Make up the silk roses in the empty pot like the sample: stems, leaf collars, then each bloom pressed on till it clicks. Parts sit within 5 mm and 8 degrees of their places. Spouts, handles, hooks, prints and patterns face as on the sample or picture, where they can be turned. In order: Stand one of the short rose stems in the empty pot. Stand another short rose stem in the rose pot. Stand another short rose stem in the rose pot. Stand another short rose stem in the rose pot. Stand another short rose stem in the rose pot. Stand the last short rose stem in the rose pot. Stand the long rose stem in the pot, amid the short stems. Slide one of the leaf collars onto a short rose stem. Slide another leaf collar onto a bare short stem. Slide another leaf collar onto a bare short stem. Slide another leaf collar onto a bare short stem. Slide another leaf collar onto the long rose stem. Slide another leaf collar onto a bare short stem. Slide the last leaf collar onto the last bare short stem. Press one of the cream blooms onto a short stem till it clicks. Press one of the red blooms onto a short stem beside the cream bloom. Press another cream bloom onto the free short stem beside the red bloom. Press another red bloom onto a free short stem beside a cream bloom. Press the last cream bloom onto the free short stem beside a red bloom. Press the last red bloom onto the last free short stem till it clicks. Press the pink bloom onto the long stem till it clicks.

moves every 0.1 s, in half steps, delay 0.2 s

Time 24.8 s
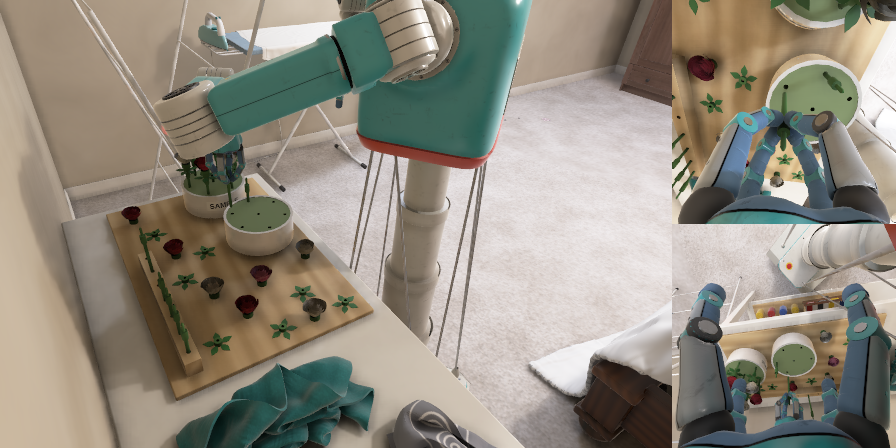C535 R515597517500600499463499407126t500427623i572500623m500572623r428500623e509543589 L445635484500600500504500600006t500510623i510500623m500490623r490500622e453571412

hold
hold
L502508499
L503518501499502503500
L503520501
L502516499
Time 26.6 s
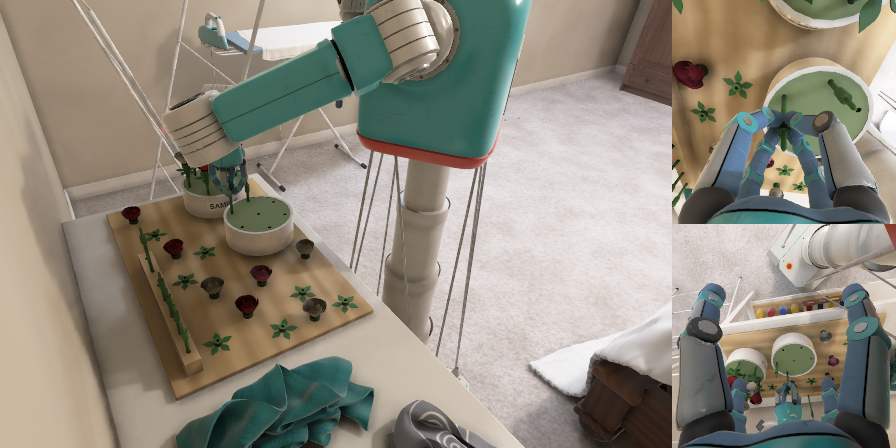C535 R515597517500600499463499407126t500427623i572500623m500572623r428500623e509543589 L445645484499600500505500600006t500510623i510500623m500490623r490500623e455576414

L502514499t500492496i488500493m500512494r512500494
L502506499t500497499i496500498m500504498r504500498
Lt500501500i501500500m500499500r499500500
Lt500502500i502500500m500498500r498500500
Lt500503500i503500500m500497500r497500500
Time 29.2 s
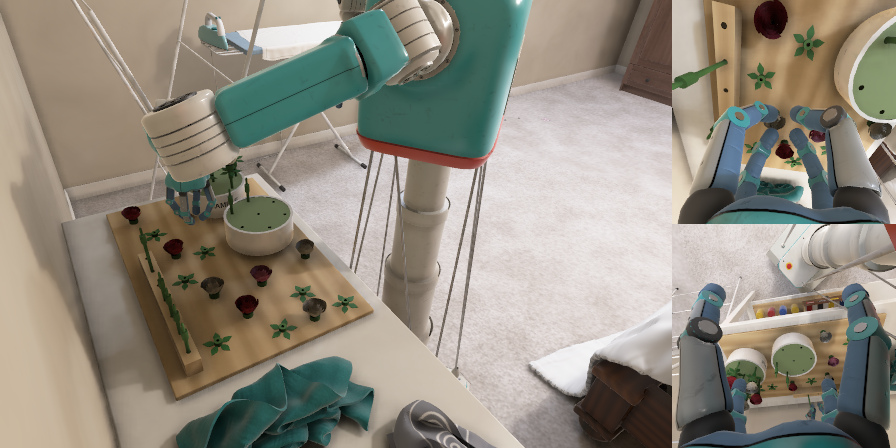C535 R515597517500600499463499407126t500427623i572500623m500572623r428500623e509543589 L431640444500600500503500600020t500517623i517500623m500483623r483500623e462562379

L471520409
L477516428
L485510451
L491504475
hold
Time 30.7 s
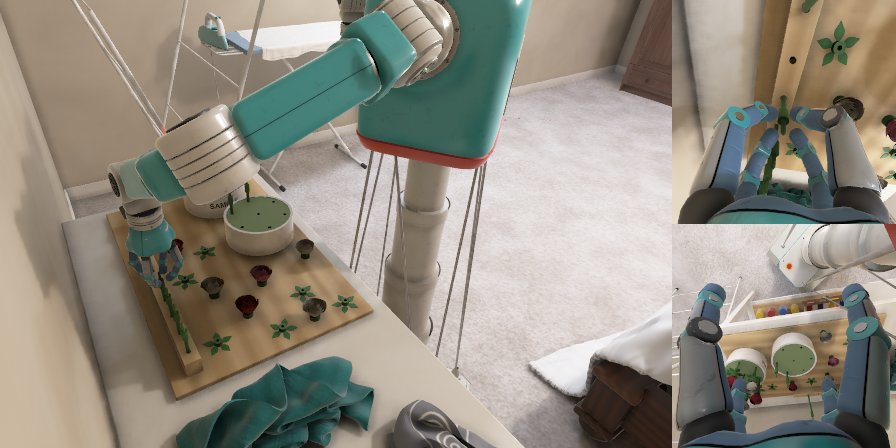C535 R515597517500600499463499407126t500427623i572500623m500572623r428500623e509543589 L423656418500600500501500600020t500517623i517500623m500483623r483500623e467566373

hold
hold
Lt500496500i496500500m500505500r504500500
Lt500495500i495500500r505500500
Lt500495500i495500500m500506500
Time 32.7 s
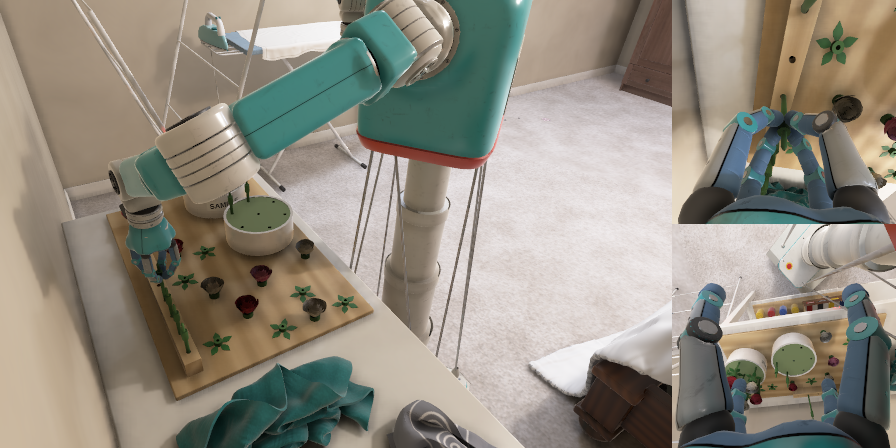C535 R515597517500600499463499407126t500427623i572500623m500572623r428500623e509543589 L423650418500600500501500600006t500510623i510500623m500490623r490500623e467562371

L526458543
L538464566
L549472583
L555478589
L555482593
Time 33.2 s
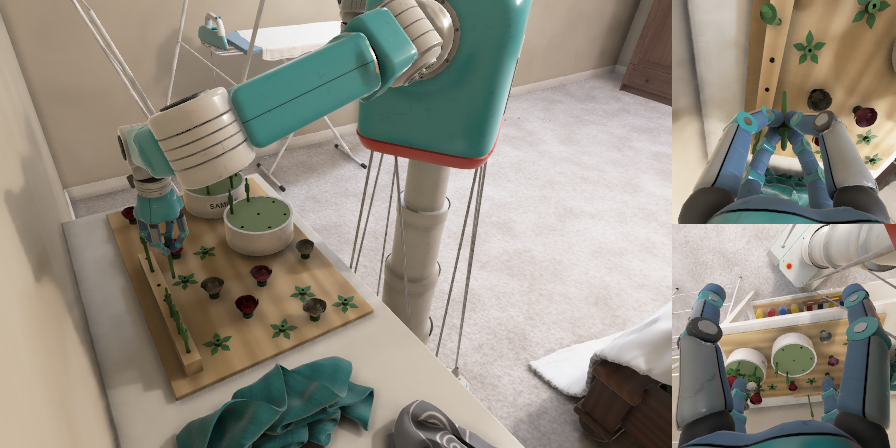C535 R515597517500600499463499407126t500427623i572500623m500572623r428500623e509543589 L429639430500600500501500600006t500510623i510500623m500490623r490500623e465559373

L554486591
L554488591500502500500
L556488590
L557490592502502499500
L554492591
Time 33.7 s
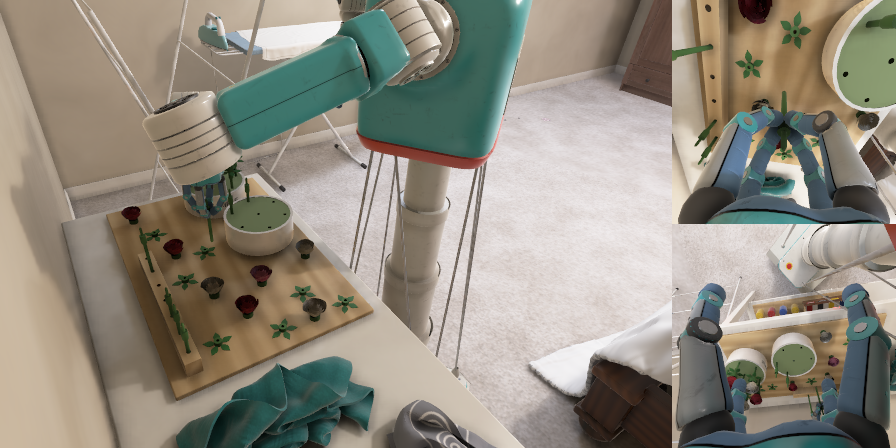C535 R515597517500600499463499407126t500427623i572500623m500572623r428500623e509543589 L444635455500600500502500600006t500510623i510500623m500490623r490500623e458566387

L555492593
L557496592
L554498591
L552500588500502500500
L549502583
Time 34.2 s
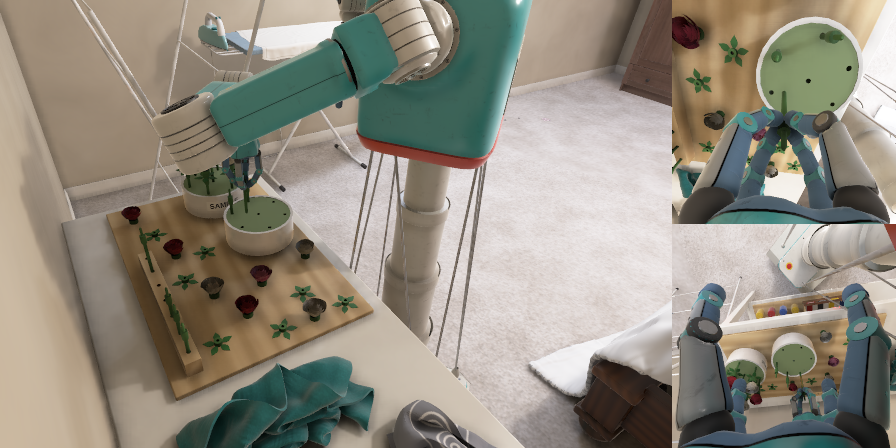C535 R515597517500600499463499407126t500427623i572500623m500572623r428500623e509543589 L459634480500600501503499600006t500510623i510500623m500490623r490500623e455574410

L540502565500500500500
L528502544
L516500521
hold
hold
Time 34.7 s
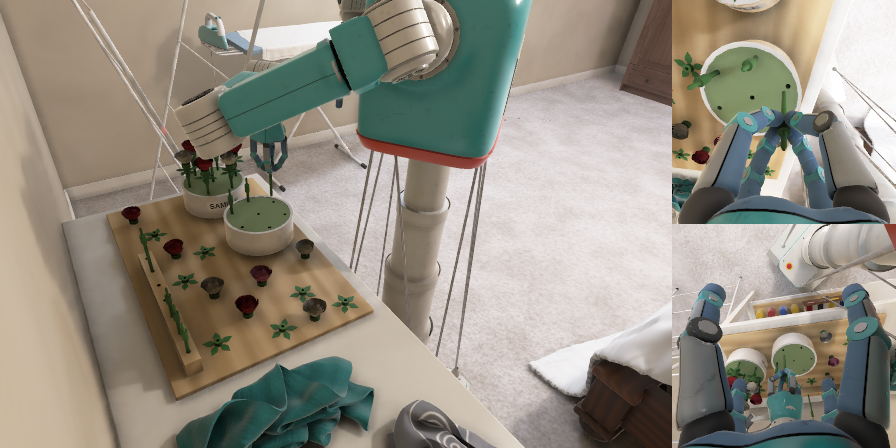C535 R515597517500600499463499407126t500427623i572500623m500572623r428500623e509543589 L469635498500600500503500600006t500510623i510500623m500490623r490500623e456577425

hold
hold
L499510498497500499500
L497520499
L498520501497500499500
L500516500
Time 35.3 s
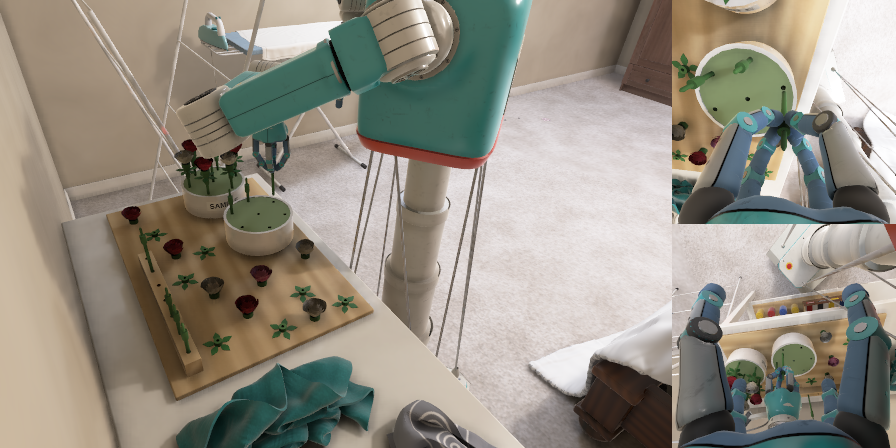C535 R515597517500600499463499407126t500427623i572500623m500572623r428500623e509543589 L469637498501600499503501600006t500510623i510500623m500490623r490500623e456578427

L502516499
L502516499
hold
L502502499
L502498499
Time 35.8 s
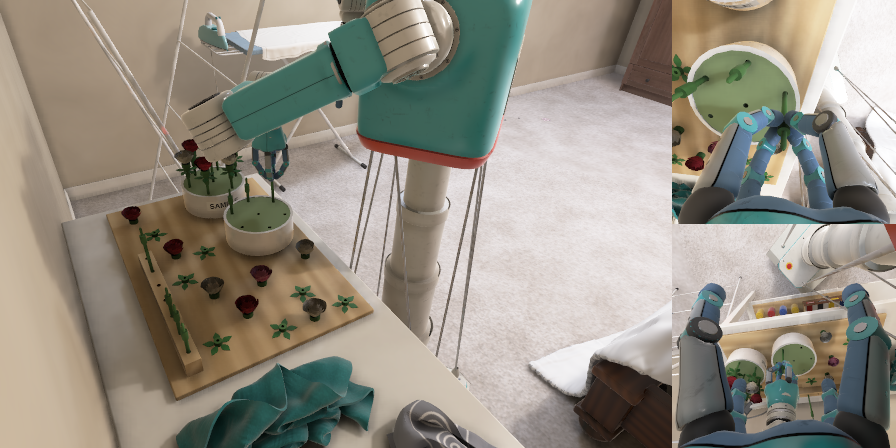C535 R515597517500600499463499407126t500427623i572500623m500572623r428500623e509543589 L469642498501600498503502600006t500510623i510500623m500490623r490500623e457580427

hold
L502498499
L502508499
L502518499
L502526499
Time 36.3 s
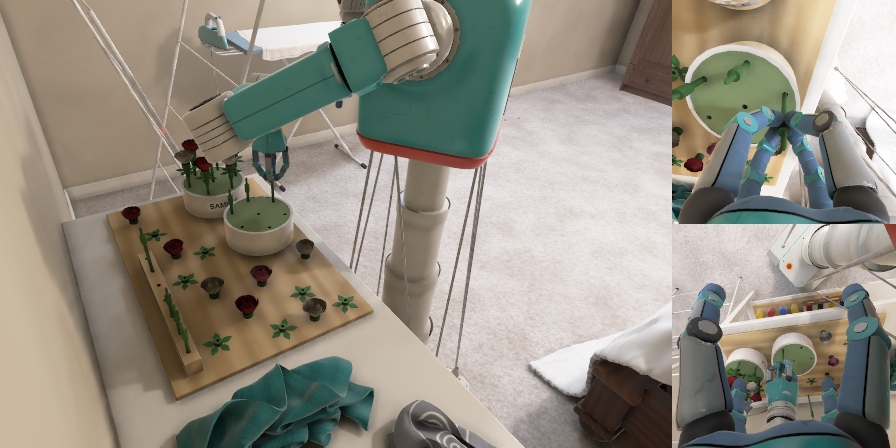C535 R515597517500600499463499407126t500427623i572500623m500572623r428500623e509543589 L469643498501600499503501600006t500510623i510500623m500490623r490500623e458580427

L500528500
L502524499
L502516499t500492496i488500493m500513493r513500493
L502506499t500497499i496500498m500505498r504500498
Lt500501500i501500500m500499500r499500500
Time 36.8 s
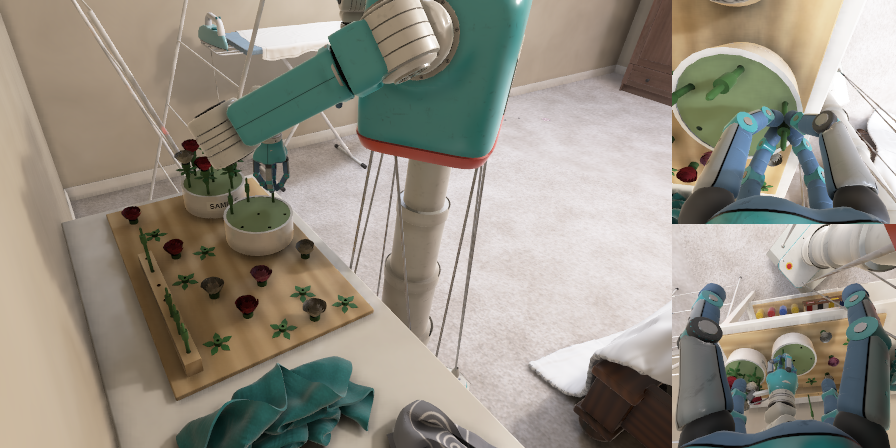C535 R515597517500600499463499407126t500427623i572500623m500572623r428500623e509543589 L469650498501600498503502600006t500510623i510500623m500490623r490500623e460583428

Lt500502500i502500500m500498500r498500500
Lt500503500i503500500m500497500r497500500
Lt500504500i504500500m500496500r496500500
Lt500505500i505500500m500494500r495500500
Lm500496499
Lt500502500i502500500
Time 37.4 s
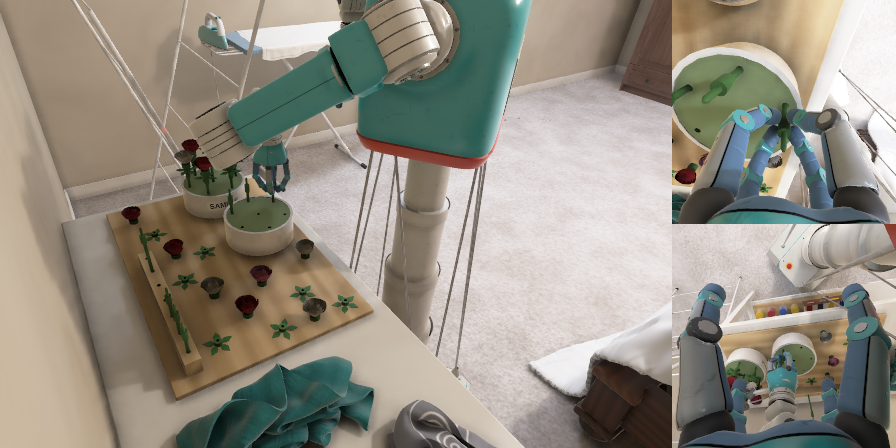C535 R515597517500600499463499407126t500427623i572500623m500572623r428500623e509543589 L469650498501600498503501600015t500514623i514500623m500486624r486500623e460583428

Lm500499500
hold
L503488501
L503476501
L500464500
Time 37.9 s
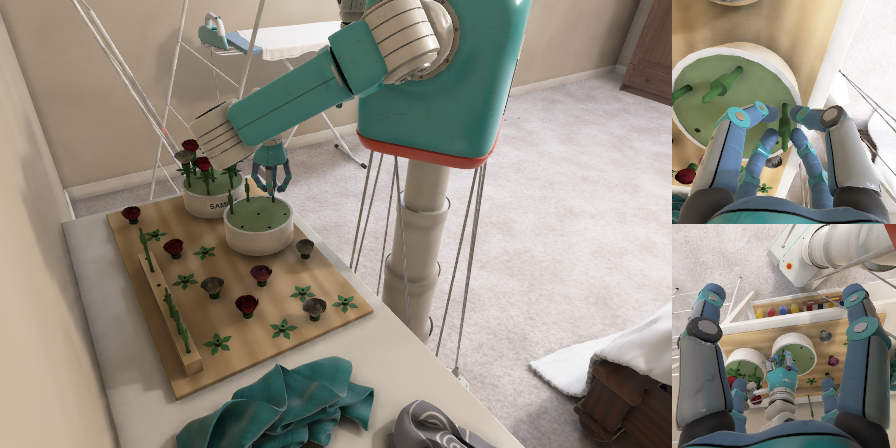C535 R515597517500600499463499407126t500427623i572500623m500572623r428500623e509543589 L469650498501600498503501600021t500517623i517500623m500483623r483500623e459583428

L500454496
L493444483
L485438465
L476450438
L466468416
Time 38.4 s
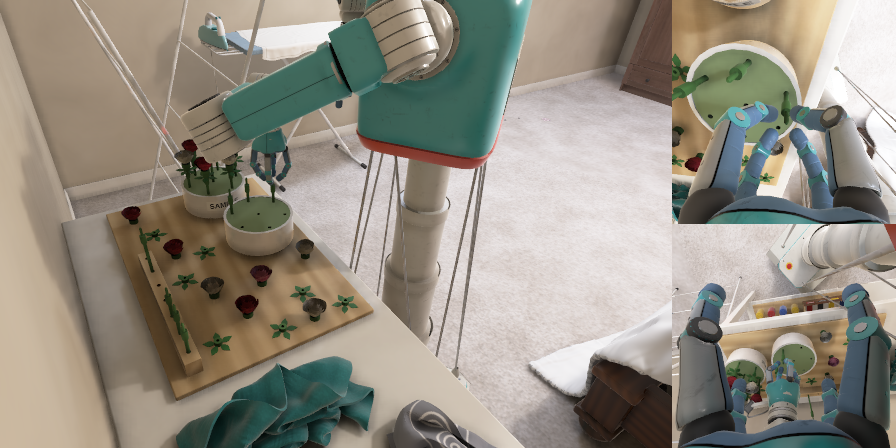C535 R515597517500600499463499407126t500427623i572500623m500572623r428500623e509543589 L467639496501600499503501600021t500517623i517500623m500483623r483500623e456577423

L460484406500502500500
L459494404
L459502404
L461508403502500499500
L461510403
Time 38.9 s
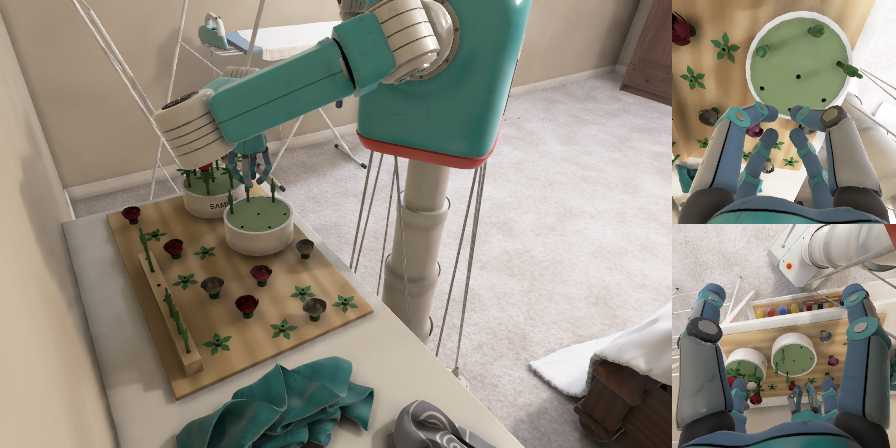C535 R515597517500600499463499407126t500427623i572500623m500572623r428500623e509543589 L458633475501600499504501600021t500517623i517500623m500483623r483500623e455571403

L460512406
L460514406
L460516406501500502500
L460518406
L460518406
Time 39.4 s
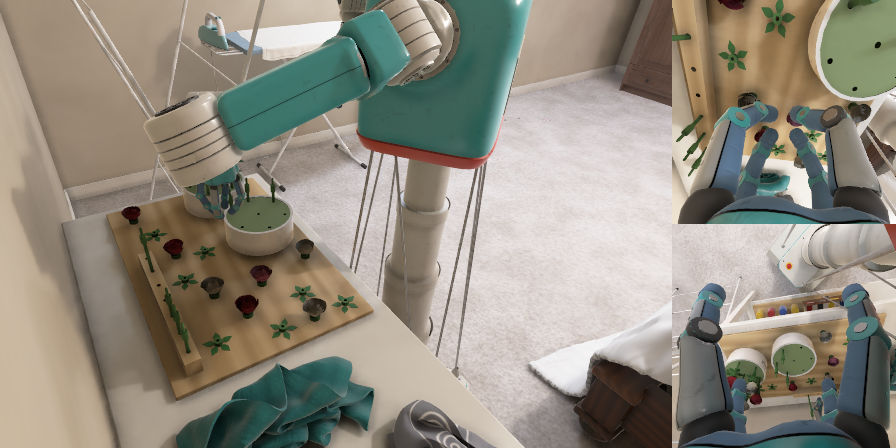C535 R515597517500600499463499407126t500427623i572500623m500572623r428500623e509543589 L446637446501600500504500600021t500517623i517500623m500483623r483500623e463562376

L459518406
L459518408
L463518411
L466518416501502502500
L474512435
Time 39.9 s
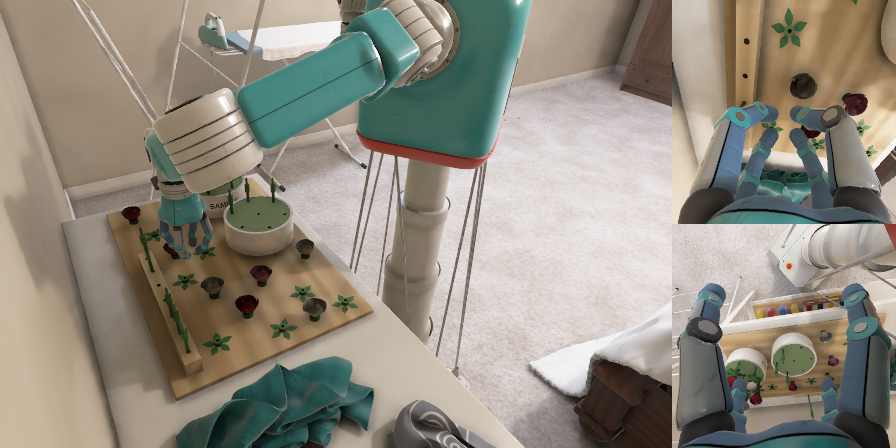C535 R515597517500600499463499407126t500427623i572500623m500572623r428500623e509543589 L435643421501600501504499600021t500517623i517500623m500483623r483500623e471556365

L482508453
L489502476
hold
hold
hold
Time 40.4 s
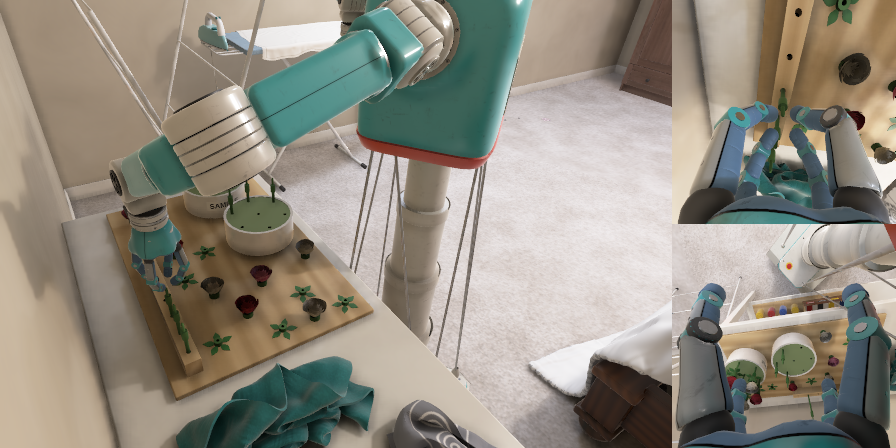C535 R515597517500600499463499407126t500427623i572500623m500572623r428500623e509543589 L429646408500600501505499600021t500517623i517500623m500483623r483500623e473555363

L503516501498500501500
L503534501
L504542498
L502542499
L502532499
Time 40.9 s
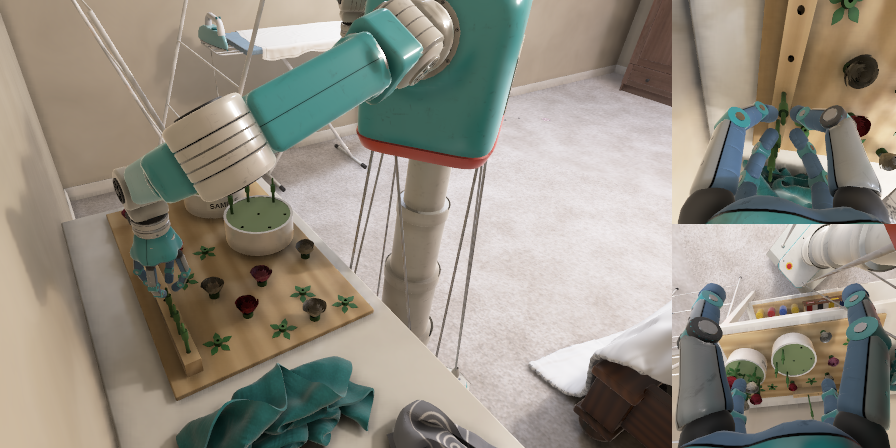C535 R515597517500600499463499407126t500427623i572500623m500572623r428500623e509543589 L429652408500600500505500600021t500517623i517500623m500483623r483500623e473559364

L502520499
L502508499
hold
hold
Lt500496500i496500500m500505500r504500500
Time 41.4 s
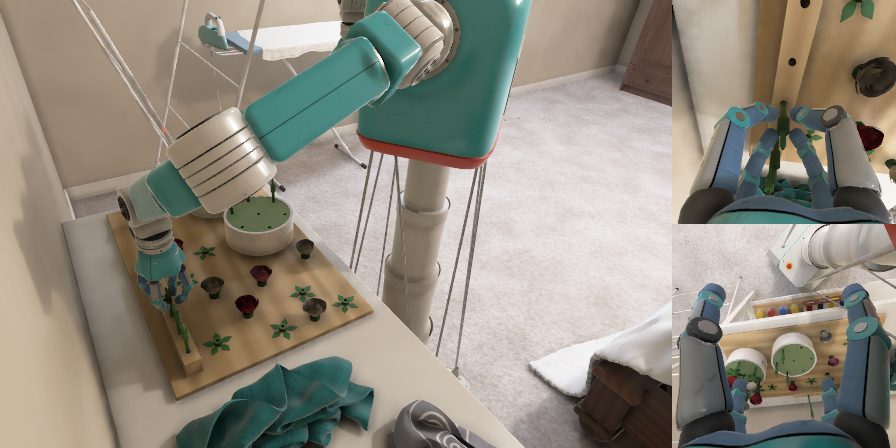C535 R515597517500600499463499407126t500427623i572500623m500572623r428500623e509543589 L429658408500600500505500600021t500517623i517500623m500483623r483500623e473563366

Lt500495500i495500500m500506500r505500500
Lt500495500i495500500
Lt500495500i495500500m500506500r505500500
Lt500495500i495500500m500506500r505500500
Lt500498500i494500500m500502500r505500500
Lt500497498i495500497m500506497r504500498
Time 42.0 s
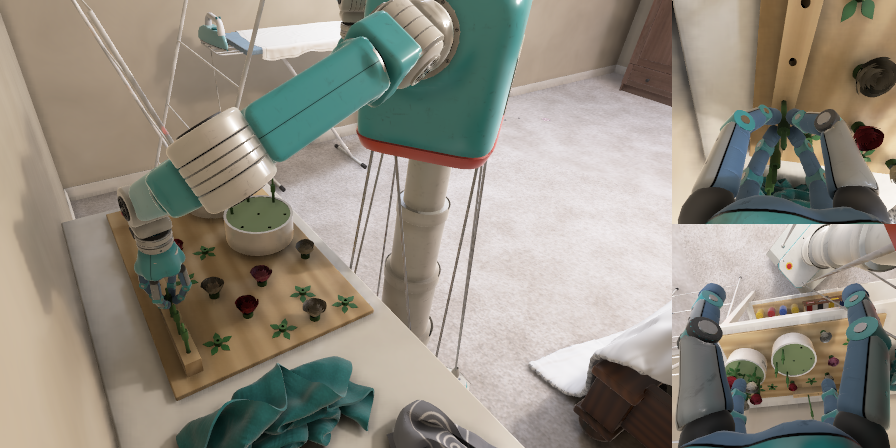C535 R515597517500600499463499407126t500427623i572500623m500572623r428500623e509543589 L429658408500600500505500600010t500511624i512500624m500488624r488500623e473563366

Lt500493496i489500494m500512493r510500494
Lt500488493i484500489m500518489r516500490
Lt500488493i483500490m500518489r516500490
Li484500490
L500490500
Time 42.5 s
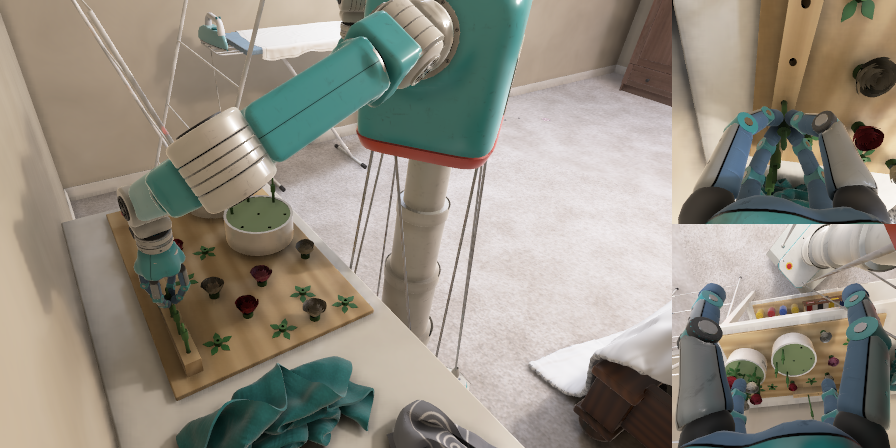C535 R515597517500600499463499407126t500427623i572500623m500572623r428500623e509543589 L429658408500600500505500600007t500510623i510500623m500490624r490500623e473563366

L500478500
L500466500
L503458501
L503452501
L504450503
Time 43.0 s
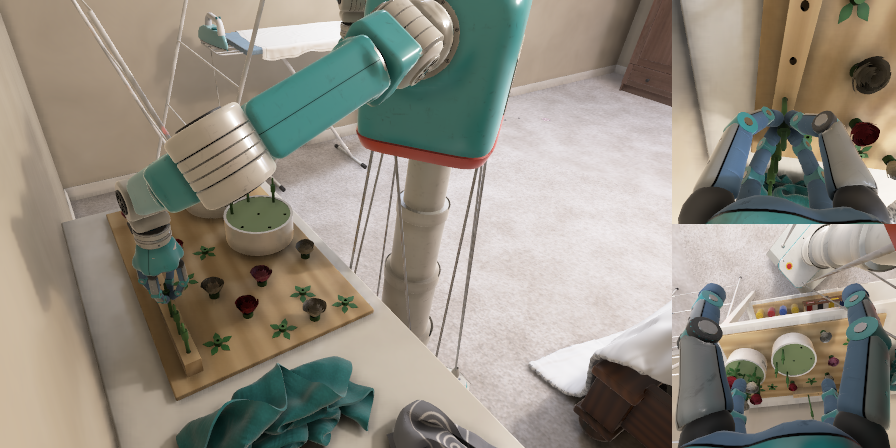C535 R515597517500600499463499407126t500427623i572500623m500572623r428500623e509543589 L429653408500600500505500600006t500510623i510500623m500490623r490500623e473559364

L510450522
L518452547
L528460569499500498500
L536468587
L540476594500498500500
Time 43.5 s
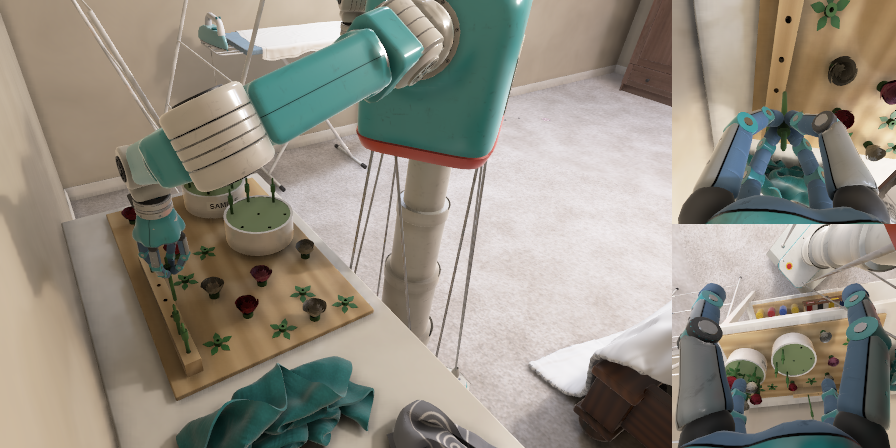C535 R515597517500600499463499407126t500427623i572500623m500572623r428500623e509543589 L432640415500600500505500600006t500510623i510500623m500490623r490500623e472554364

L539480597e466520543
L539484597
L540488599
L540492599
L542494598501500497500
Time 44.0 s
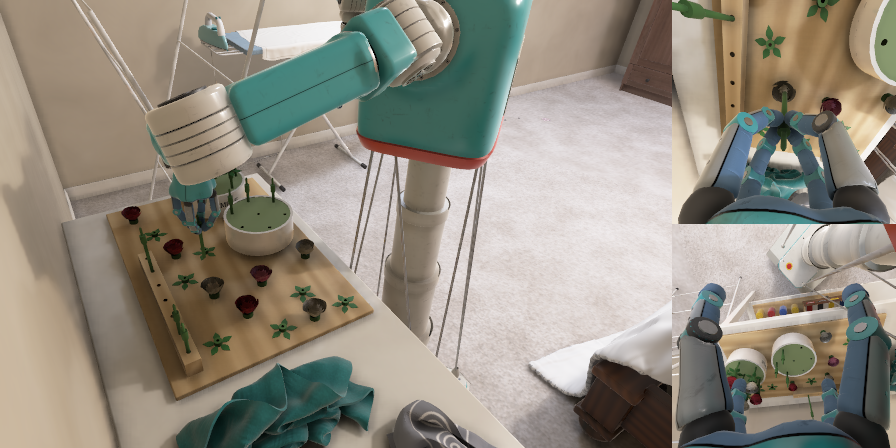C535 R515597517500600499463499407126t500427623i572500623m500572623r428500623e509543589 L442635441500600500504500600006t500510623i510500623m500490623r490500623e463560376

L540498594
L535500586
L527502567
L520504546
L511502521
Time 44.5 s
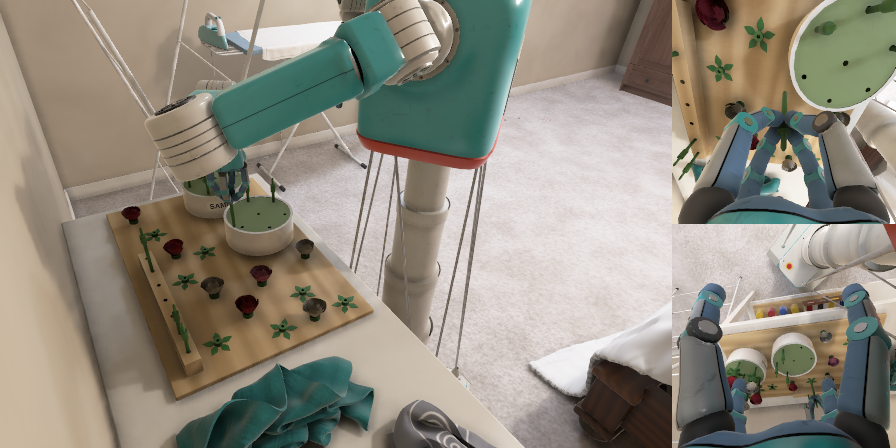C535 R515597517500600499463499407126t500427623i572500623m500572623r428500623e509543589 L452635466501600500504500600006t500510623i510500623m500490623r490500623e456569395

L504498507
hold
L502498499
hold
hold
hold
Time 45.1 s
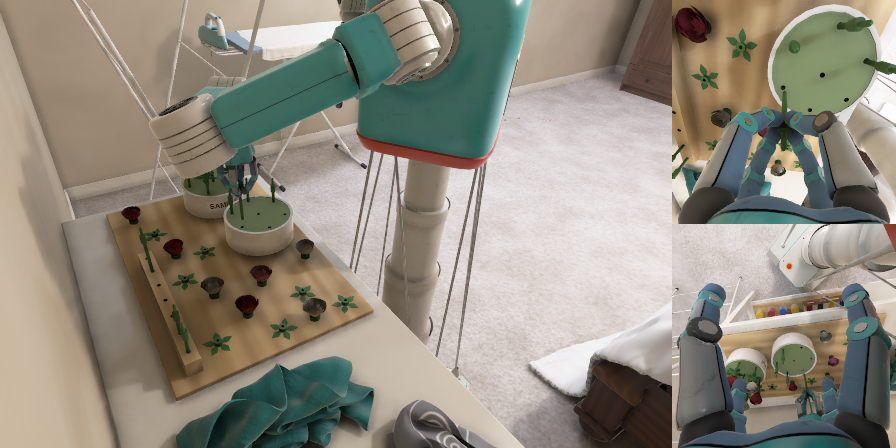C535 R515597517500600499463499407126t500427623i572500623m500572623r428500623e509543589 L454635470501600500504500600006t500510623i510500623m500490623r490500623e456571398

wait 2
L499510498496500502500
L499520498496500505500
L500520500
L502516499
L502516499
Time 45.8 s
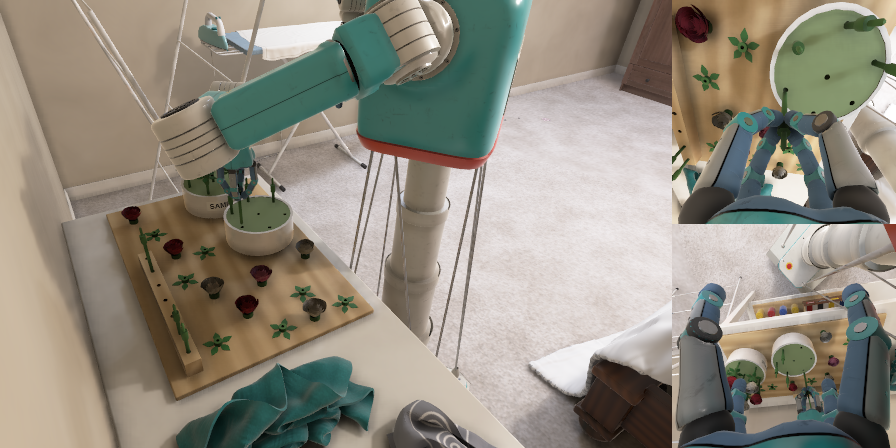C535 R515597517500600499463499407126t500427623i572500623m500572623r428500623e509543589 L453639470499600498504502600006t500510623i510500623m500490623r490500623e456572399

L502514499
L502508499
hold
hold
hold
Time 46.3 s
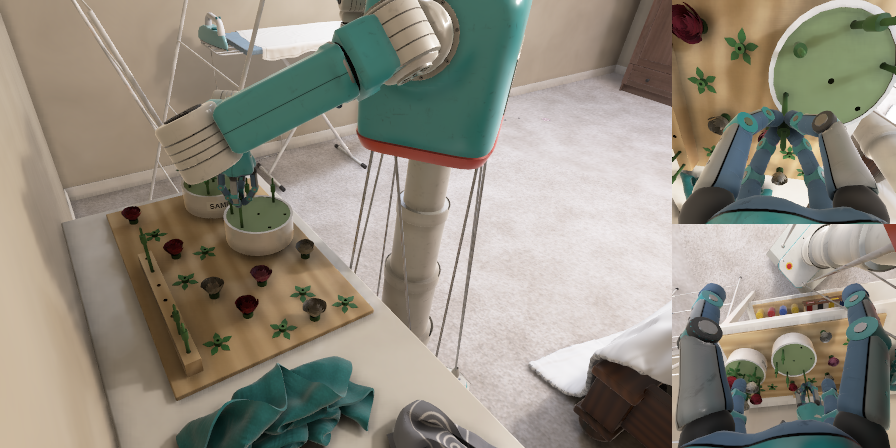C535 R515597517500600499463499407126t500427623i572500623m500572623r428500623e509543589 L453642470499600498504502600006t500510623i510500623m500490623r490500623e457574400

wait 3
L501496502
hold
hold
L502498499
R501494502t500504500i496500500m500496500r504500500 L502500499
R497480515t500512500i488500500m500488500r512500500 L502508499
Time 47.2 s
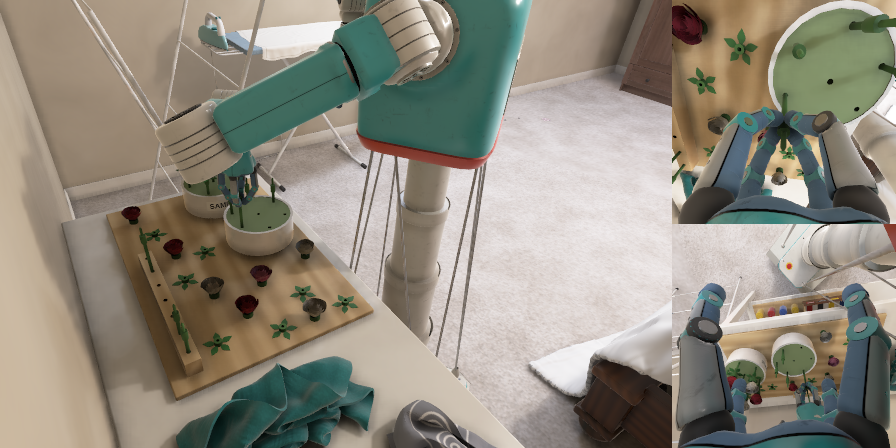C535 R515597517500600499463499407126t500427623i572500623m500572623r428500623e509543589 L453642470499600498504502600006t500510623i510500623m500490623r490500623e457574400

R490464533 L502518499
R482460555502500499500t500510499i490500499m500490499r510500499 L502526499
R476466570t500507499i490500499m500490499r510500499 L502530499
R479482562t500506500i489500500m500489500r511500500 L502524499
R485498544t500505500i488500500m500488500r512500500 L502514499t500492495i488500493m500513492r512500493
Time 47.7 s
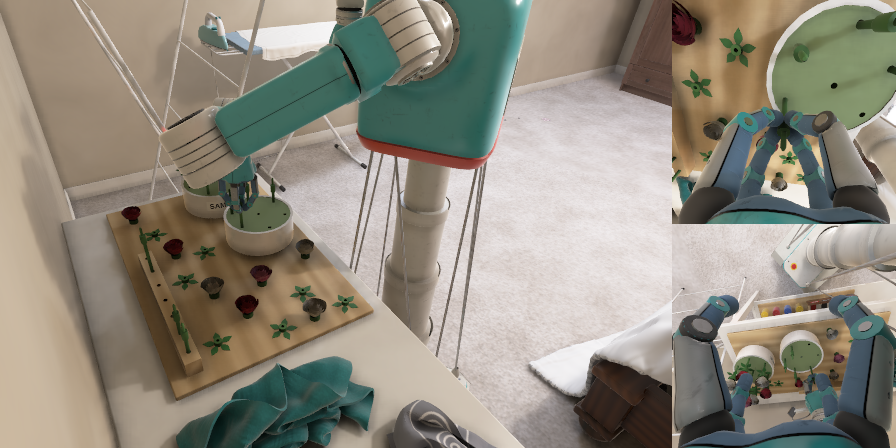C535 R510589528501600500463500407102t500442623i557500623m500557623r443500623e516537600 L453648470499600498504502600006t500510623i510500623m500490623r490500623e458577400

R494502522t500505500i487500500m500487500r513500500 L502506499t500497499i496500498m500505498r504500498
R499500507503500501500t500507500i488500500m500488500r512500500 Lt500501500i501500500m500499500r499500500
R502498499t500508500i490500500m500490500r510500500 Lt500502500i502500500m500498500r498500500
Rt500509500i495500500m500495500r505500500 Lt500503500i503500500m500497500r497500500
Rt500509500i496500500m500496500r504500500 Lt500504500i504500500m500496500r496500500
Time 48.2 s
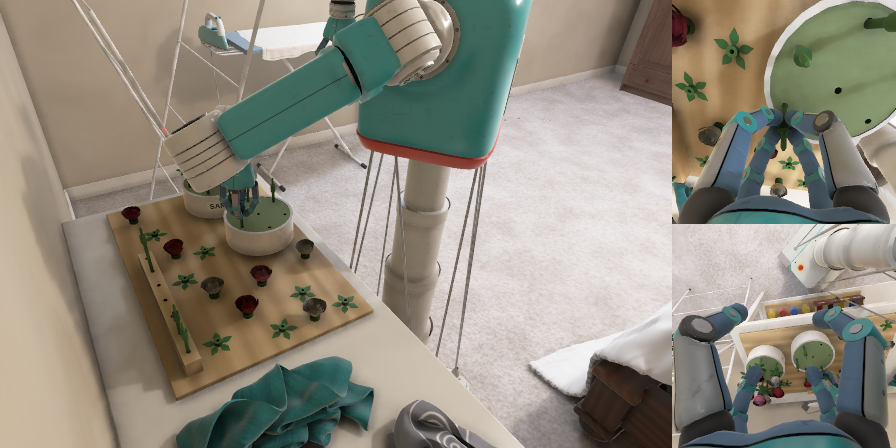C535 R508589534501600501463501407076t500451623i540500623m500540623r460500623e521537605 L453650470499600498504502600010t500512623i512500623m500488624r488500623e458578401

Rt500503500i498500500m500498500r502500500 Lt500505500i505500500m500494500r495500500
Rt500508499i485500497m500485497r515500497 Lm500496500
Rt500503500i499500500m500499500r501500500 Lt500502500
Rt500509498i489500497m500489497r511500497
Rt500501500i506500501m500506501r494500501 L500494500
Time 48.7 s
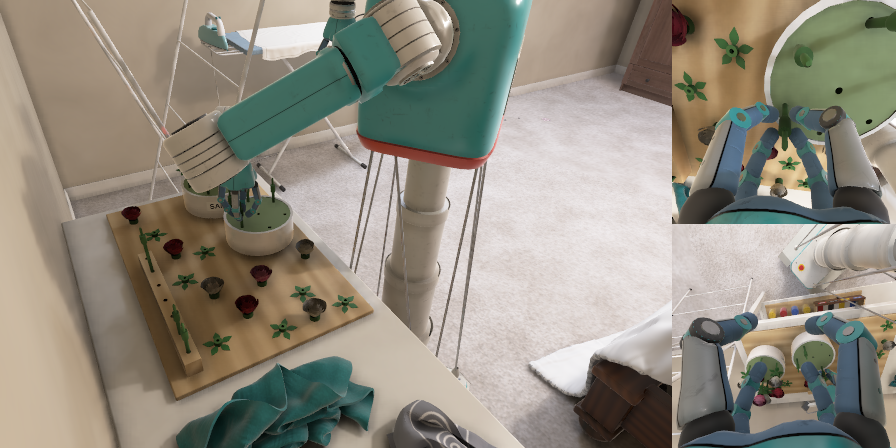C535 R508589534501600501463501407055t500462623i531500622m500531622r469500622e521537605 L453650470499600498504502600020t500517623i517500623m500483624r483500623e459578401

Rt500500501 L500486500
L502478499
L502466499
L501454497
L497442486
